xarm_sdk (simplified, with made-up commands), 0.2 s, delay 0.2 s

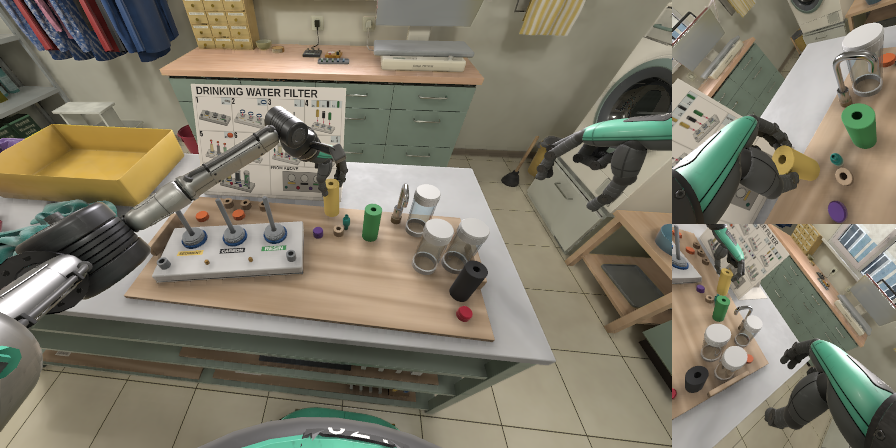R 472 -326 1122, 2 1 -100, 86 51 2, 68, tips 15 5 124, 24 89 125, 6 89 125, -10 40 66, -22 39 60. L 604 87 977, 0 -1 -100, -87 50 -1, 34, tips 15 -21 124, 24 -69 125, 7 -71 125, -10 -40 61, -21 -39 55. Base. Head 7 45. Camera 100 10 1390, 67 9 -74, 12 -99 -1
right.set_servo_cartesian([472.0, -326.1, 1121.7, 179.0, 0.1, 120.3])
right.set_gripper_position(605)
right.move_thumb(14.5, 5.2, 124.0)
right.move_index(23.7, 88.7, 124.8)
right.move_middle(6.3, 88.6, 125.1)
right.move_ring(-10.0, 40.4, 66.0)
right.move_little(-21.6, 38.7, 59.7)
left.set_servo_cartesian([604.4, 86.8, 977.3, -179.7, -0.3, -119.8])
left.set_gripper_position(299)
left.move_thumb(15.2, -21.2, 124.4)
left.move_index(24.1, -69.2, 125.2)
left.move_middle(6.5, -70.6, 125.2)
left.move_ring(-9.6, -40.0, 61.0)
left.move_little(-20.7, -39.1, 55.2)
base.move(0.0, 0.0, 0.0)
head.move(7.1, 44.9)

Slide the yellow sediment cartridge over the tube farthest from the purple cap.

right.move_thumb(14.6, 5.4, 124.0)
right.move_index(23.7, 89.2, 125.0)
right.move_middle(6.2, 88.3, 125.2)
right.move_ring(-10.1, 40.5, 65.2)
right.move_little(-21.4, 38.6, 59.7)
left.set_servo_cartesian([604.5, 87.0, 989.5, -179.7, -0.3, -119.8])
left.set_gripper_position(163)
left.move_thumb(17.1, -43.2, 118.4)
left.move_index(23.0, -59.4, 123.2)
left.move_middle(5.5, -59.7, 122.2)
left.move_ring(-9.6, -41.0, 57.2)
left.move_little(-21.0, -40.2, 52.6)
base.move(0.0, 0.1, 0.0)
